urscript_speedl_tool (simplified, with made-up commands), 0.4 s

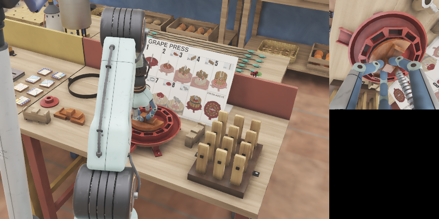R -70 830 1124, 8 98 19, 42 -20 89, 18, tips 0 -9 145, 19 10 145, -18 9 145. Base. Camera 946, 1 58 82, 100 -2 0

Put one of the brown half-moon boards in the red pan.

speedl(in_tool([-0.002, -0.013, 0.053, 0.00, 0.00, 0.00]), a=5)
rq_move(250)
set_thumb([0.000, 0.000, 0.000])
set_index([0.000, 0.000, 0.000])
set_middle([0.000, 0.000, 0.000])
set_base([0.000, 0.000, 0.000])
